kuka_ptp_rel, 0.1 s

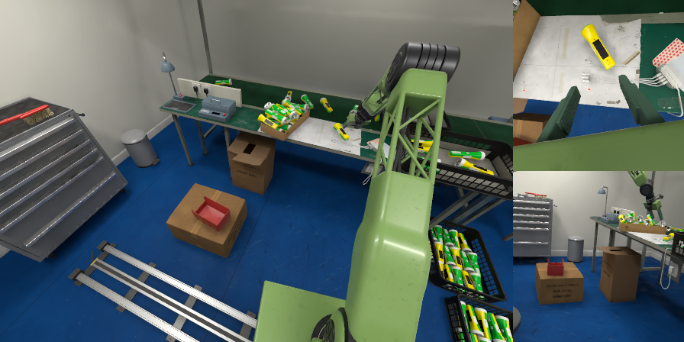R joints 8 56 79 -142 -12 -51, 1144 -129 909, 58 5 -81, 13 -99 3, 67. Torso joints 675. Base. Camera 18 212 1597, 67 15 -73, 22 -98 0

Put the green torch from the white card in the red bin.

PTP_REL {A1 0.30, A2 2.06, A3 -4.01, A4 1.49, A5 -2.58, A6 -3.23}
GRIP(63.2)
